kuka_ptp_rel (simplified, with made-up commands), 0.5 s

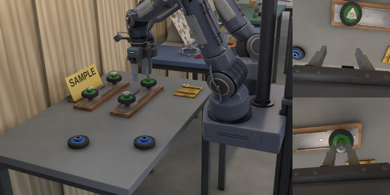R joints -37 44 -29 88 0 56 15, 504 -88 108, 0 0 -100, 0 -100 0, 26. L joints -10 20 9 105 -25 64 31, 420 148 178, 1 0 -100, 1 -100 0, 70. Torso joints 529. Base. Camera -241 1398 657, 42 -82 -38, -90 -44 -4

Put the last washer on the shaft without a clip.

R: PTP_REL {A1 0.14, A2 0.32, A3 0.10, A4 0.41, A5 0.07, A6 -0.74, A7 0.00}
R: GRIP(0.0)
